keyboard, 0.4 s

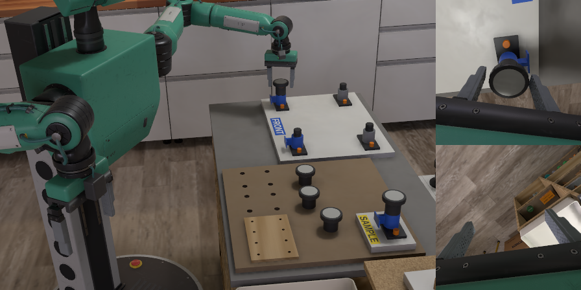R -261 611 830, 0 100 0, 46 0 89, 110. L 186 836 1962, 0 100 0, -97 0 24, 68. Base. Camera 942, -3 48 88, 100 5 0

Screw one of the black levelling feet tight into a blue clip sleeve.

L> q46
